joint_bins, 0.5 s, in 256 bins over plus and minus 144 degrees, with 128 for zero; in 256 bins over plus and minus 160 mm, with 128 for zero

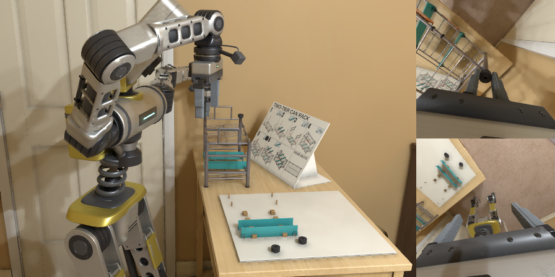R joints 147 30 -105 99 -40 98 -114, 326 -102 476, 0 0 -100, 0 -100 0, 110. L joints 80 113 -87 43 -83 89 159, 31 779 216, 0 -1 -100, -75 66 0, 26. Torso joints 455. Base. Camera 656 -1127 742, -29 91 -31, 95 31 1

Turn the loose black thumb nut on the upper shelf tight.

128 128 128 128 128 128 128 255 128 130 128 131 128 128 130 0 128 128 128 128
